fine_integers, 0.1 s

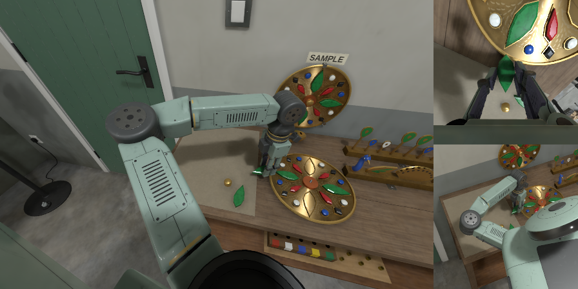R 640 19 836, 0 0 -100, -78 -62 0, 34. Base. Camera 231 33 1308, 65 29 -70, 41 -91 0
63976,1890,83620,28295,-13646,18,3430,0,0,0

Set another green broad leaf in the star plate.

63265,-912,83690,29296,-11277,-46,2685,-18,-28,-1
